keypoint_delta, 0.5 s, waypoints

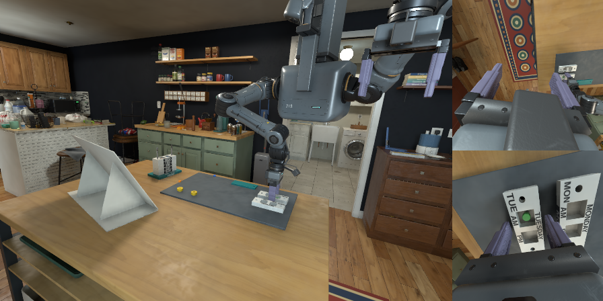R 236 403 866, 0 100 0, -44 0 -90, 64. L 336 -38 432, 0 100 0, -73 0 69, 94. Base. Camera 432, 1 23 97, 100 -5 0

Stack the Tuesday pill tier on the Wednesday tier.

R500500500490499478511499521 L500500500 B500500500
